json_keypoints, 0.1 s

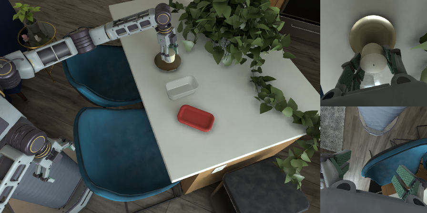R 426 54 1068, 0 0 -100, 0 100 0, 112. L 574 768 995, 21 -4 -98, 21 98 1, 58. Camera 847 -9 1876, -19 46 -87, 92 40 1
{"right": {"points": [426.7, 54.1, 1187.6, 426.4, -12.2, 1067.8, 426.5, 119.7, 1067.4]}, "left": {"points": [548.3, 772.9, 1111.8, 582.0, 806.6, 994.9, 565.4, 730.1, 994.3]}}

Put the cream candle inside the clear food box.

{"right": {"points": [426.5, 53.5, 1187.6, 426.3, -12.5, 1067.7, 426.4, 119.4, 1067.5]}, "left": {"points": [570.6, 749.8, 1139.7, 606.5, 773.6, 1022.9, 583.7, 711.8, 1021.9]}}
